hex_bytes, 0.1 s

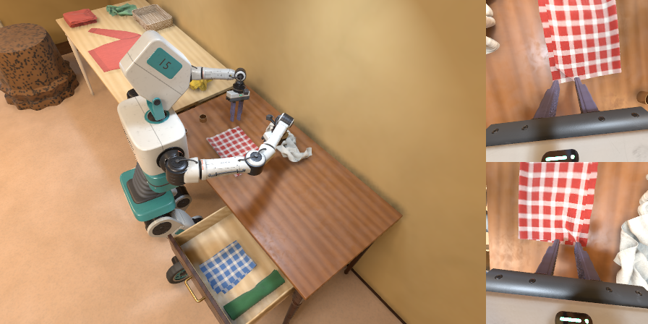R 153 1261 1113, -31 95 5, 82 24 51, 35. L -1 1261 1375, -8 95 -30, -82 -24 -52, 35. Base. Camera 2118, 3 77 64, 100 -3 0

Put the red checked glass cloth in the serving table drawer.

8287948007CF7EF8A8BA883E8097E680D7E3748B9A800800800
